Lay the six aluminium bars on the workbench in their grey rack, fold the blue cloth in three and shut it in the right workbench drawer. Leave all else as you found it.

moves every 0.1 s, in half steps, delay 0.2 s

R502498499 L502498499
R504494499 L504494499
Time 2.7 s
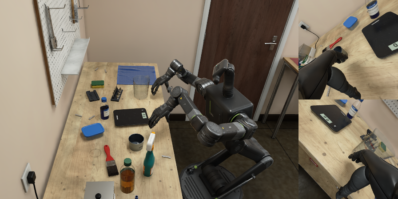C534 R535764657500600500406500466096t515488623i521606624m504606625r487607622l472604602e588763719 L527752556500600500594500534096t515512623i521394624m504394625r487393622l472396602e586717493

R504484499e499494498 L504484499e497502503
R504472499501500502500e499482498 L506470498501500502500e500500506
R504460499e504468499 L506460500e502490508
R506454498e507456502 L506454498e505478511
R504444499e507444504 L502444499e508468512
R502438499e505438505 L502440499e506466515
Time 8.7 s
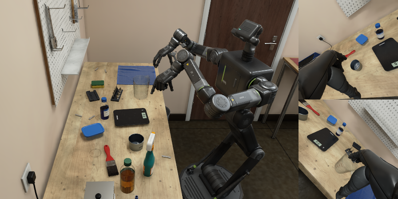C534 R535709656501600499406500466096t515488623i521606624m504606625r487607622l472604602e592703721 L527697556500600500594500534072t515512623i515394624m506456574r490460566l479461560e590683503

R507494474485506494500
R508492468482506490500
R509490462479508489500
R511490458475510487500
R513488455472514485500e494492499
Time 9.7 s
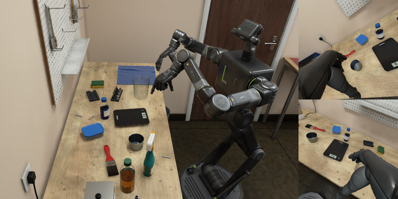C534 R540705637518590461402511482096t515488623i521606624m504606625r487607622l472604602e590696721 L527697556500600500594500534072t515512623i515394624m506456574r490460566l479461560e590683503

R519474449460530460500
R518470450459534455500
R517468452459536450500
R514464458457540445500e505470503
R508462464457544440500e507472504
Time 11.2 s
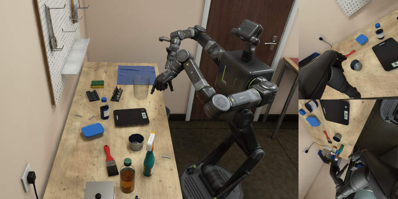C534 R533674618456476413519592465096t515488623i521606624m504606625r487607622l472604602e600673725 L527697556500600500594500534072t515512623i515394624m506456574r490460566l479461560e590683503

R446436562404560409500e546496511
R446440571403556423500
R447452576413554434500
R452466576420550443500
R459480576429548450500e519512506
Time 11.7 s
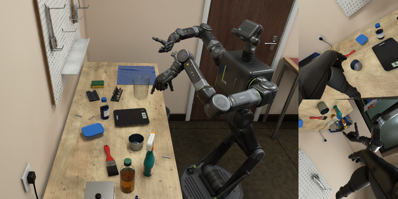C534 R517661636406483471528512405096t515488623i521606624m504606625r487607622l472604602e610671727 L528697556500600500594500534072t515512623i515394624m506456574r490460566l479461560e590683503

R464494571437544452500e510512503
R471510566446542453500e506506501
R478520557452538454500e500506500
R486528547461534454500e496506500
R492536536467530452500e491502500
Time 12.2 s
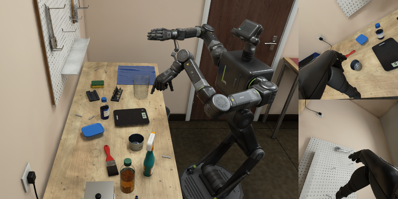C534 R508662655402516506488461409096t515488623i521606624m504606625r487607622l472604602e613673728 L528697556500600500594500534072t515512623i515394624m506456574r490460566l479461560e590683503

R497540526471526453500e488498498
R506544515474520452500e486498497
R514546508477516451500e486500497
R521546502478512452500e488502498
R527546496481510451500
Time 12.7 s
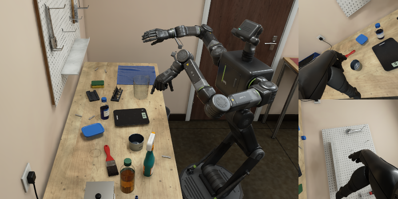C534 R508674663420558517450452428096t515488623i521606624m504606625r487607622l472604602e611673728 L527697556500600500594500534072t515512623i515394624m506456574r490460566l479461560e590683503

R532544492483508452500
R536544488487506452500
R539538487488504455500
R542534486489502458500
R543528487488500459500
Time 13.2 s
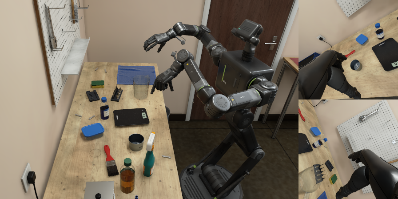C534 R517688661455589511426470440096t515488623i521606624m504606625r487607622l472604602e606674727 L527697556500600500594500534072t515512623i515394624m506456574r490460566l479461560e590683503

R544524485490500463500
R543520487493498467500e496494498
R538516489494498469500
R534510491494498474500
R530506491495498479500
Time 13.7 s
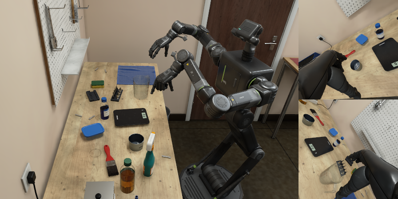C534 R528695658485599503420490441096t515488623i521606624m504606625r487607622l472604602e604674726 L527697556500600500594500534072t515512623i515394624m506456574r490460566l479461560e590683503

R527506492498498483500
R520502493498498487500
R515500494499498490500
hold
hold
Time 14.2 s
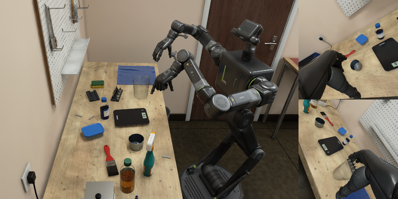C534 R534696657498600500420499440096t515488623i521606624m504606625r487607622l472604602e603675726 L527697556500600500594500534072t515512623i515394624m506456574r490460566l479461560e590683503

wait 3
R504496497
R505496496
hold
R504496497
hold
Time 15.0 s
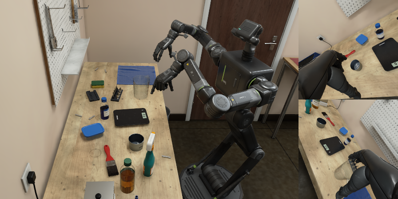C534 R535696656500600500420500439096t515488623i521606624m504606625r487607622l472604602e602675726 L527697556500600500594500534072t515512623i515394624m506456574r490460566l479461560e590683503

hold
L505522482497522501500t500496501i500504501e516510470
Re504496500 L506548467495544504500t500490502i500509502e540532440
L510564456494556506500t500489501i500512501
L511562454494558506500t500488500i500514496
L510570453494560506500t500490495i500511492
L508566456494560506500t500490489i500511485
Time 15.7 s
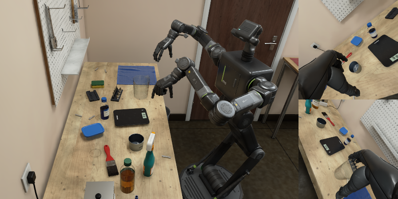C534 R535696657500600500420500439096t515488623i521606624m504606625r487607622l472604602e602675726 L528705551497600498599503511058t515503625i515404626m506456574r490460566l479461560e596688494

L509564457494560506500t501488483i501511486
L509566457494560506500t501490487i501510491
L509566455494558506500t500489492i501510497
L507566454493558505500t500490497i500506499
L507566454493558505500t500495499i500505500
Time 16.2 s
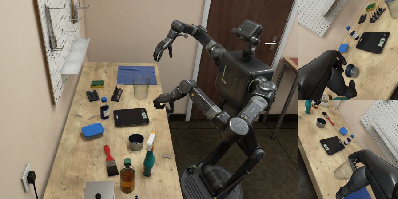C534 R535696657500600500420500439096t515488623i521606624m504606625r487607622l472604602e602675726 L530724539490599495589507455028t517484608i516426608m506456574r490460566l479461560e613702479

L509566455494560506500i500503500
L509566455494560506500
L510566453494560506500t500499500
L509564455493560508500t501496500i500501500
L509564455492560507500t501497499i501504499m500500499r500500499l500500499
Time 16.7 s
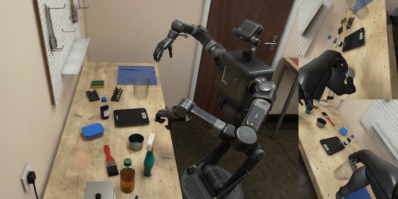C534 R535696656500600500420500439096t515488623i521606624m504606625r487607622l472604602e602675726 L531741528483599497556507417018t516477607i517432608m506456574r490460566l479461560e620709477

L508566456492560507500t500499500i500501500m499500500r500500499l499500500
L506566455493560505500t500498499i500502499m500500499l500500499
L507566454493560505500t500499500i500498500m500500501r500500501l500500501
L506564455493556505500l501500500
L506564464495542504500
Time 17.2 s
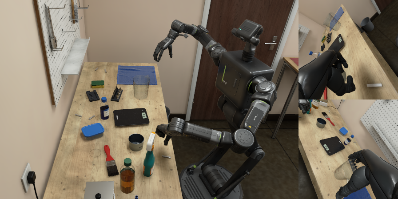C534 R535696656500600500420500439096t515488623i521606624m504606625r487607622l472604602e602675726 L533756518478598501513504401013t517474606i517434607m506456574r490460565l478461559e618714480

L504556475498524504500e484506516
L506536485
L504512493497502501500
hold
hold
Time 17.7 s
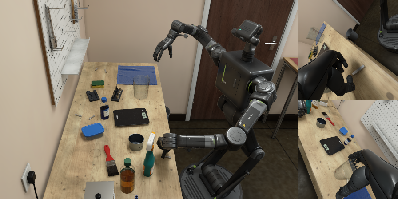C534 R535696656500600500420500439096t515488623i521606624m504606625r487607622l472604602e602675726 L533770511476597505482501402013t517473606i518433607m506456575r490460566l479461559e613716485

hold
hold
hold
L502496496
hold
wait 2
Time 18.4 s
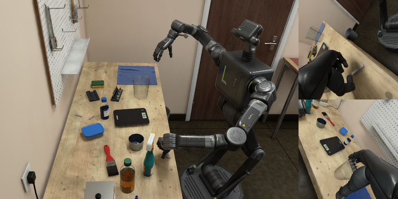C534 R535696656500600500420500439096t515488623i521606624m504606625r487607622l472604602e602675726 L533770511476597504482500402013t517473606i518433607m506456575r490460566l479461559e613716485

L505500498
L510504499
L512506499502502501500
L512506499
L511508501
L510508499
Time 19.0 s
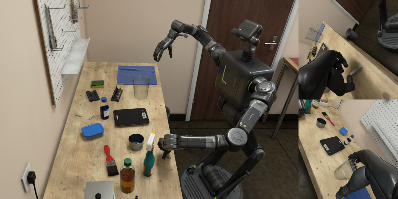C534 R535696656500600500420500439096t515488623i521606624m504606625r487607622l472604602e602675726 L535771510476597505482500402013t517473606i518433607m506456575r490460566l479461559e614716484

L510508499
L508508498
L505510498
L505510498
L504512500
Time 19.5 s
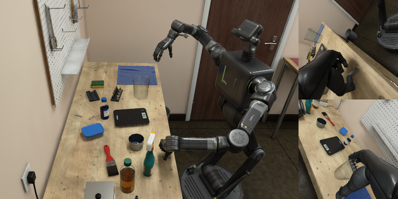C534 R535696656500600500420500439096t515488623i521606624m504606625r487607622l472604602e602675726 L537774510476597505481500402013t517473606i518433607m506456575r490460566l479461559e616718484

L504512500
L503512499
L501510498
L501510498
L501510498
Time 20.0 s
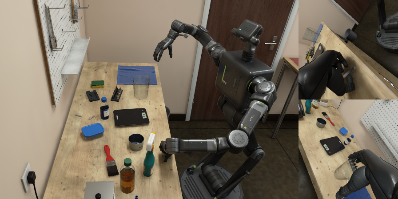C534 R535696656500600500420500439096t515488623i521606624m504606625r487607622l472604602e602675726 L537777510476597505481501402013t517473606i518433607m506456575r490460566l479461559e616719485

L501498498i499500501
hold
Li499500502
L501498498
hold
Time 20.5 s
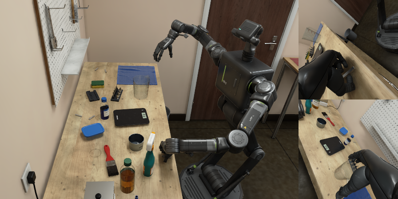C534 R535696656500600500420500439096t515488623i521606624m504606625r487607622l472604602e602675726 L537777511476597505481501402013t517473606i517433607m506456575r490460566l479461559e616719485

hold
L501500498499502502500t500495500i500505500
Li501505500
Li501506499
Li501505500
Lt500499500i500505500
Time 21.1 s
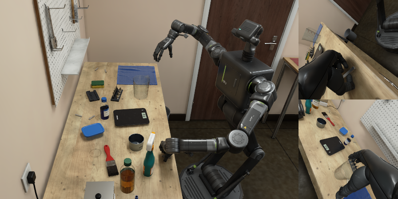C534 R535696657500600500420500439096t515488623i521606624m504606625r487607622l472604602e602675726 L537777511475597505481500402008t517469606i518437608m506456575r490460566l479461559e616719485

L501500498t500498500i500505500
Lt500497500i500505500
Lt500497500i500505500
Lt500497500i500504500
Lt500500499i500501499
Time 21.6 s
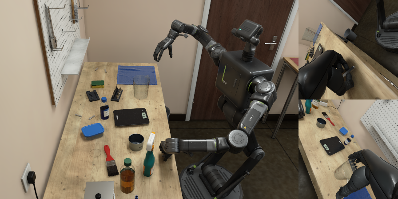C534 R535696657500600500420500439096t515488623i521606624m504606625r487607622l472604602e602675726 L537777511475597505481500402000t517466606i519444608m506456574r490460566l479461559e616719485

Lt501498498i501502498m500500497r500499498l500500498
Li501503498r500500497
Lt501496499m500500497r500500497l501500497
L503498499m500500497r500500497
L504486497i500503499m500500497r500500497l501500498
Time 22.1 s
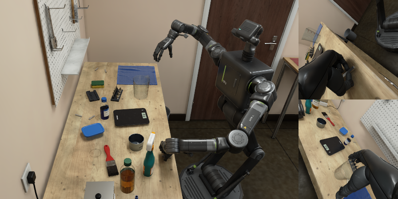C534 R535696656500600500420500439096t515488623i521606624m504606625r487607622l472604602e602675726 L537777510475597505481500402000t518465605i519445607m506456572r490460565l479461558e616719485

L504472497t500498499m500500497r500500497l500500498
L501450498t500499499i500502499m500500497
L503434499501496498500r500499499l500499499
L502416501502480496500
L502402501502466496500m500500501l500499500
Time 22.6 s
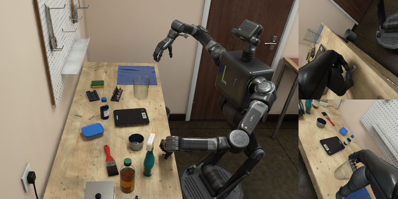C534 R535696656500600500420500439096t515488623i521606624m504606625r487607622l472604602e602675726 L537772510475597505481500402000t518465606i519445608m506456568r490460561l479461555e616718483

L502392501503456495500e529460463
L503392499503454495500
L503396499503456495500
L502402501503458495500
L500418500503464495500
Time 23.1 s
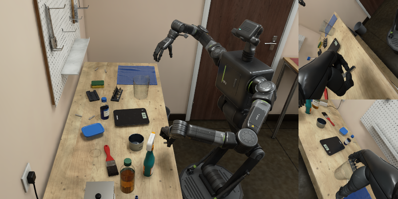C534 R535696656500600500420500439096t515488623i521606624m504606625r487607622l472604602e602675726 L537749511478598499508501400000t518465606i519445608m506456568r490459560l479460554e621709476

L500438500502472496500
L501464498501484498500
hold
hold
hold
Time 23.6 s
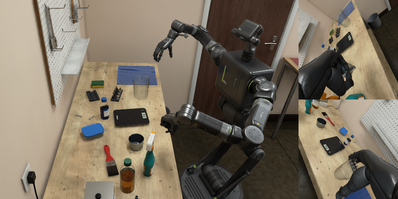C534 R535696656500600500420500439096t515488623i521606624m504606625r487607622l472604602e602675726 L537731511482598495535502406000t518465606i519445608m506456568r490459560l479460554e624702472

hold
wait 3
B500500498
B502499494
B504498487
L500500500 B507497479
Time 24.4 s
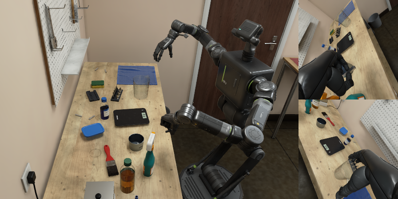C534 R535696657500600500420500440096t515488623i521606624m504606625r487607622l472604602e603675726 L537731511482598496535502406000t518465606i519445608m506456568r490459560l479460554e623702472

B509497471
B510496465
B512494458
B514493452
B516493447
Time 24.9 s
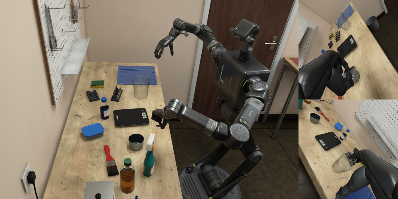C534 R538696670500600500413500450096t515488623i521606624m504606625r487607622l472604602e613675731 L522731525482598498523502403000t518465606i519445608m506456568r490459560l479460554e603703477

B517492442
B519491436
B520491432
B521490428
B522489424
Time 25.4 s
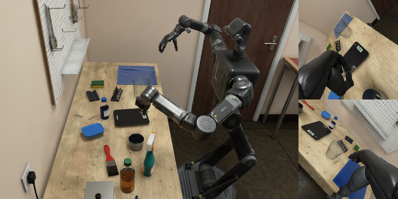C534 R547696694500600500404500471096t515488623i521606624m504606625r487607622l472604602e634675736 L498731557482598502500502400000t518465606i519445608m506456568r490459560l479460554e566703491

B522489423
B523489421
B524489418
B524489417
B524488418
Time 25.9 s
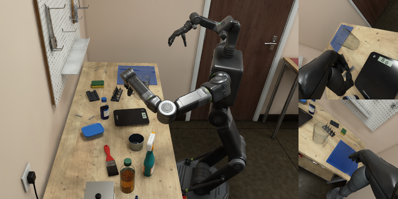C534 R567696722500600500400500501096t515488623i521606624m504606625r487607622l472604602e663675736 L480731605483598507470502404000t518465606i519445608m506456568r490459560l479460554e524703522

B524488417
B524488418
B523489420
B523489422
B522490426
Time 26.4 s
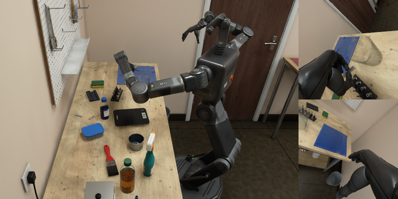C534 R596696743500600500405500532096t515488623i521606624m504606625r487607622l472604602e691675726 L476731659486598512442502418000t518465606i519445608m506456568r490459560l479460554e493703566

B521490429
B519490433
B518491438
B517493443
B515493449
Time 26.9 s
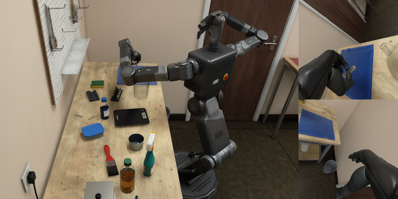C534 R624696753500600500417500556096t515488623i521606624m504606625r487607622l472604602e712675711 L487731704490598515423502437000t518465606i519445608m506456568r490459560l479460554e479703610

B513494455
B512495460
B510496466
B508496473
B506497481
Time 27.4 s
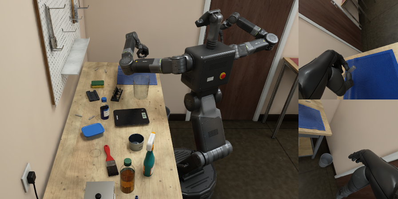C534 R642696755500600500427500568096t515488623i521606624m504606625r487607622l472604602e721675701 L499731728493598517414502450000t518465606i519445608m506456568r490459560l479460554e476703634

B504499488
hold
hold
hold
hold
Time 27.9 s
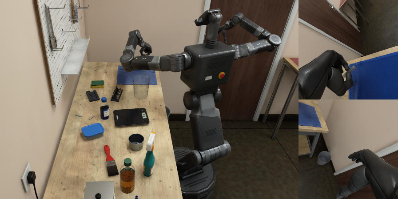C534 R648696755500600500431500572096t515488623i521606624m504606625r487607622l472604602e725675696 L503731736493598517411502454000t518465606i519445608m506456568r490459560l479460554e475703645

hold
hold
E507500
E530500
E560500
